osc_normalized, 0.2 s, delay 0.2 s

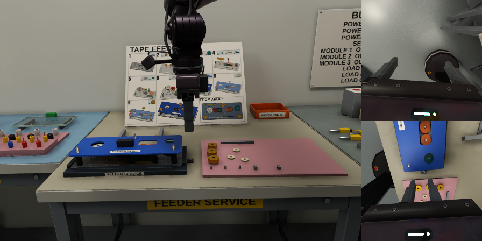R 369 -183 102, 0 0 -100, 64 -77 0, 28. L 486 355 158, 0 0 -100, 0 -100 0, 110. Base. Camera -14 278 307, 63 -71 -31, -76 -65 -4

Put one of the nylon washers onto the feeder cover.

[-0.172, -0.151, -0.161, 0.000, 0.000, 0.000, 0.49, -0.001, -0.002, 0.001, 0.000, 0.000, 0.000, -1.00, 0.000, 0.000, 0.000]
